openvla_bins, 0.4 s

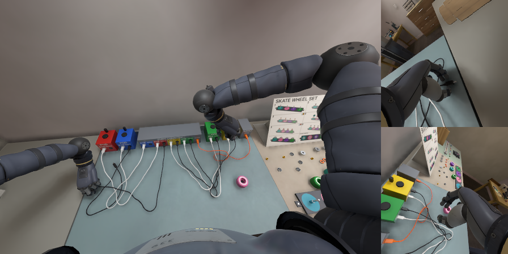R 151 33 558, 1 60 80, 99 8 -7, 25, tips 15 27 125, 24 67 125, 6 67 125, -10 41 66, -22 40 59. L -474 287 621, -5 65 76, -23 -75 62, 26, tips 15 -26 124, 24 -67 125, 6 -67 125, -10 -40 66, -21 -39 59. Base. Head -7 50. Camera 680, 0 -64 -77

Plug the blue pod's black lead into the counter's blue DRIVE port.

128 128 128 128 128 128 67 128 128 128 128 128 128 128 128 128 128 128 128 128 128 128 139 97 111 128 149 152 68 128 128 128 128 128 128 128 128 128 128 128 128 128 128 128 128 128 128 128 128
